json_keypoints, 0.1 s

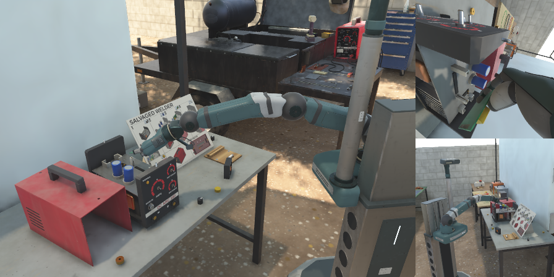R 165 864 224, 63 57 -52, -71 70 -10, 0, tips 7 51 119, 20 40 121, 3 54 127. Base. Camera -911 705 816, 89 -8 -46, -10 -99 -2
{"arm": {"points": [89.2, 794.9, 286.7, 172.3, 856.8, 225.4, 158.1, 870.8, 223.5], "thumb": [7.4, 50.8, 119.2], "index": [20.1, 40.3, 120.8], "middle": [3.0, 54.4, 127.0]}, "base": [0.0, 0.0, 0.000]}

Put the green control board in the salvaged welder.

{"arm": {"points": [88.9, 795.5, 281.3, 172.3, 857.1, 220.0, 158.1, 871.1, 218.1], "thumb": [22.5, 86.8, 91.8], "index": [17.8, 18.2, 104.3], "middle": [5.8, 32.2, 113.8]}}
